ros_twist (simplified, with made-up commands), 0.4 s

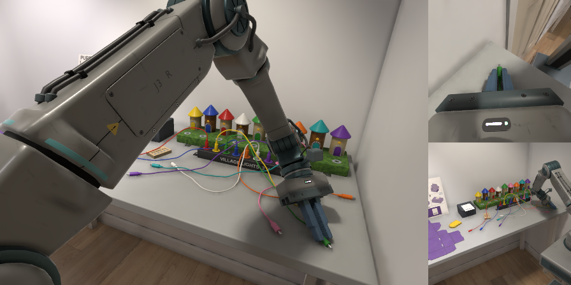R 433 -340 865, -65 -41 -64, -53 85 0, 11. Base. Camera -2 -196 1228, 90 19 -38, 22 -98 3

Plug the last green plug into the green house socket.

twist: {linear: {x: 0.008, y: 0.005, z: 0.057}, angular: {x: 0.01, y: -0.01, z: 0.00}}
gripper: {position: 0.000}
cmd_vel: {linear: {x: 0.000, y: 0.000}, angular: {z: 0.000}}
